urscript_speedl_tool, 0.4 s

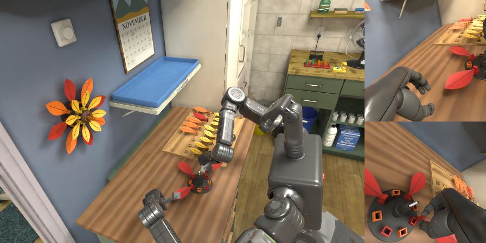R 65 859 799, 9 99 9, -63 -1 77, 0, tips 15 37 124, 16 58 125, 7 45 62, -10 43 56, -22 42 51. L -138 856 620, 23 93 30, 45 17 -88, 26, tips 15 -26 124, 24 -68 126, 6 -67 125, -10 -40 66, -21 -39 60. Base. Camera 920, -4 57 82, 100 6 0

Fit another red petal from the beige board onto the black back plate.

speedl(in_tool([0.001, 0.001, 0.011, -0.02, 0.02, 0.03]), a=5) # right
rq_move(255) # right
set_thumb([0.000, 0.000, 0.000]) # right
set_index([0.000, 0.000, 0.000]) # right
set_middle([0.000, 0.000, 0.000]) # right
set_ring([0.000, 0.000, 0.000]) # right
set_little([0.000, 0.000, 0.000]) # right
speedl(in_tool([-0.001, 0.001, 0.000, 0.00, 0.00, 0.00]), a=5) # left
rq_move(185) # left
set_thumb([0.000, 0.000, 0.000]) # left
set_index([0.000, 0.000, 0.000]) # left
set_middle([0.000, 0.000, 0.000]) # left
set_ring([0.000, 0.000, 0.000]) # left
set_little([0.000, 0.000, 0.000]) # left
set_base([0.000, 0.000, 0.000])
